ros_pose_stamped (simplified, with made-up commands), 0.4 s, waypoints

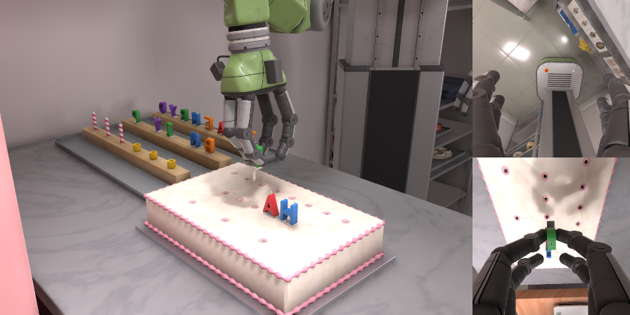R 629 -371 158, 11 12 -99, -69 72 1, 5, tips 18 -10 147, 18 11 147, -18 19 147, -18 -19 147. L 379 87 159, 0 0 -100, 0 -100 0, 126, tips 18 74 147, 18 -74 147, -18 -74 147, -18 74 147. Base. Camera 1308 -376 414, -93 -5 -36, -4 100 -1
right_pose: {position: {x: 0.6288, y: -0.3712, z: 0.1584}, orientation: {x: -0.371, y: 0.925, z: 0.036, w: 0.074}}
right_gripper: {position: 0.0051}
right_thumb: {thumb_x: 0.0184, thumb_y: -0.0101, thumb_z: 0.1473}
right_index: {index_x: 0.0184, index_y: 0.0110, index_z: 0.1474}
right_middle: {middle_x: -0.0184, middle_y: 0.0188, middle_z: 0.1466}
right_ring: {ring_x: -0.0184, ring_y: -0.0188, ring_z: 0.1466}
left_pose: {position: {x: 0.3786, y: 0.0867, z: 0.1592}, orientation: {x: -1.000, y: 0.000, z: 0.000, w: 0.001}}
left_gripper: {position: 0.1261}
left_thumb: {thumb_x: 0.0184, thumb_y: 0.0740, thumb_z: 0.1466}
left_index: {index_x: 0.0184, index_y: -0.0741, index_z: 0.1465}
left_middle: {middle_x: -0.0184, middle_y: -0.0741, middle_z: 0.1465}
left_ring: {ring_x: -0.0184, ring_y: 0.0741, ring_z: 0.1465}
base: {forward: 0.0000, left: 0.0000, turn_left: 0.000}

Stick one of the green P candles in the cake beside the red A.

right_pose: {position: {x: 0.6398, y: -0.3699, z: 0.1357}, orientation: {x: -0.371, y: 0.924, z: 0.032, w: 0.082}}
right_gripper: {position: 0.0000}
right_thumb: {thumb_x: 0.0184, thumb_y: -0.0025, thumb_z: 0.1442}
right_index: {index_x: 0.0184, index_y: -0.0005, index_z: 0.1428}
right_middle: {middle_x: -0.0184, middle_y: 0.0189, middle_z: 0.1468}
right_ring: {ring_x: -0.0184, ring_y: -0.0189, ring_z: 0.1468}
left_pose: {position: {x: 0.3784, y: 0.0868, z: 0.1592}, orientation: {x: -1.000, y: 0.000, z: 0.000, w: 0.000}}
base: {forward: 0.0002, left: 0.0001, turn_left: 0.001}
